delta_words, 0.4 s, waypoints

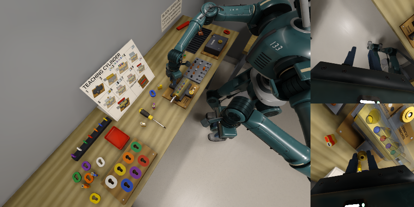R 64 748 557, -1 100 -1, 44 -1 -90, 26. L 223 601 179, 0 100 0, 7 0 100, 36. Base. Camera 823, -6 88 47, 100 7 0

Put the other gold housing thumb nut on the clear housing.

R left 3 down 10 away 1 tipaway 0 close 26 L right 0 B500500500
